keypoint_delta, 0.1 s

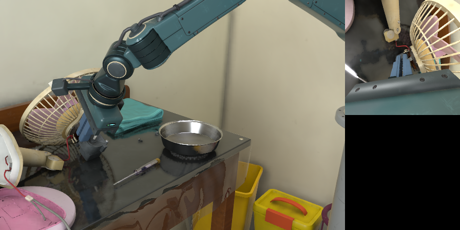R -169 352 813, -40 82 41, -45 -57 69, 5. Camera 426, 1 35 94, 100 -4 0

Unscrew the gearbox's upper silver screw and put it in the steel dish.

R501502498504497508496503489
